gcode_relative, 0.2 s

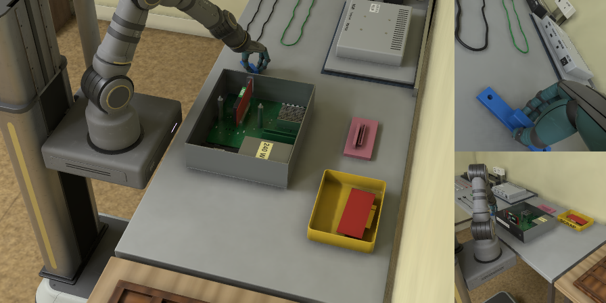R 325 394 19, 0 0 -100, 73 68 0, 19, tips 13 23 105, 18 54 106, 3 55 105. Base. Camera 747 -1154 1201, -23 69 -69, 95 30 -1

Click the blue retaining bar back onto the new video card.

G91 G1 X0.0 Y0.0 Z0.0 A0.0 B0.0 C0.0 S10.0
M100 (thumb) 0.1 3.2 0.1
M100 (index) 0.0 -3.6 0.1
M100 (middle) 0.0 -2.9 0.0
